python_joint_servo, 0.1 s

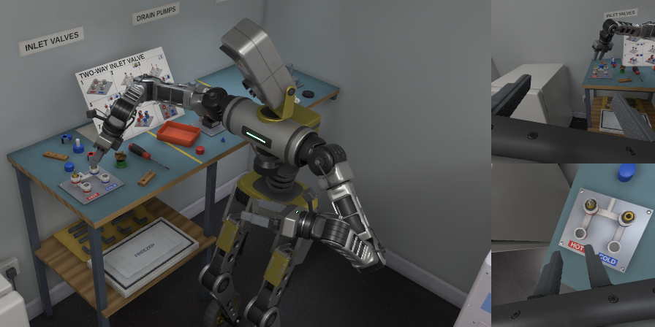R joints 57 78 -47 121 -116 97 92, 421 -403 144, 34 -28 -90, -81 -57 -13, 30. L joints 17 48 19 115 -55 75 -59, 388 229 304, 28 -96 -7, -91 -25 -34, 110. Torso joints 424. Base. Camera 1233 837 1154, -65 -51 -57, -65 75 8
right.servo_j([0.997, 1.359, -0.814, 2.104, -2.027, 1.692, 1.614])
right.gripper.move(0.030)
left.servo_j([0.290, 0.837, 0.329, 2.013, -0.960, 1.309, -1.030])
left.gripper.move(0.110)
torso.move(0.424)
base.move(0.000, 0.000, 0.000)

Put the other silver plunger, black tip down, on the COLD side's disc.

right.servo_j([1.033, 1.265, -0.799, 2.177, -2.025, 1.829, 1.829])
left.servo_j([0.290, 0.838, 0.329, 2.014, -0.961, 1.308, -1.029])
